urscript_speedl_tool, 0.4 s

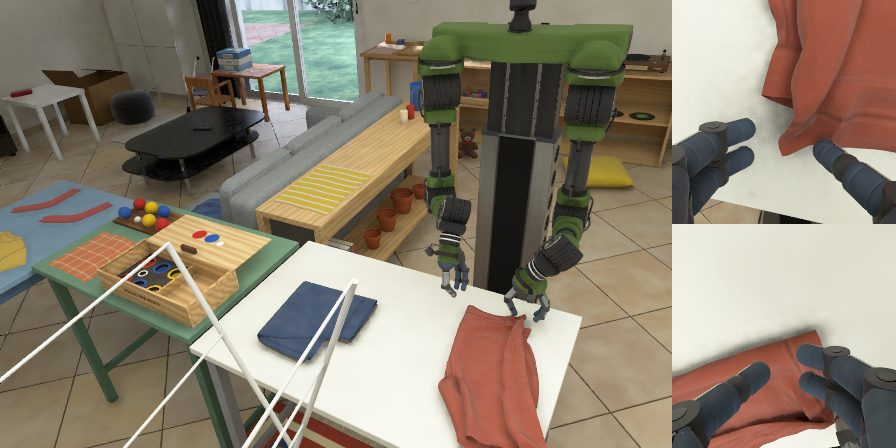R 266 970 1172, 17 98 -11, 65 -3 76, 19, tips 0 -19 146, 12 17 147, -12 18 147. L 456 1033 1117, 0 100 0, -93 0 36, 42, tips 0 30 146, 12 -29 147, -12 -29 147. Base. Camera 1852, -5 52 85, 100 9 0

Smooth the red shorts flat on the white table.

speedl(in_tool([0.000, 0.000, 0.000, 0.00, 0.00, 0.00]), a=5) # right
rq_move(215) # right
set_thumb([0.000, 0.000, 0.000]) # right
set_index([0.000, 0.000, 0.000]) # right
set_middle([0.000, 0.000, 0.000]) # right
speedl(in_tool([0.002, 0.002, 0.026, 0.00, 0.00, 0.00]), a=5) # left
rq_move(170) # left
set_thumb([0.000, 0.000, 0.000]) # left
set_index([0.000, 0.000, 0.000]) # left
set_middle([0.000, 0.000, 0.000]) # left
set_base([0.000, 0.000, 0.000])
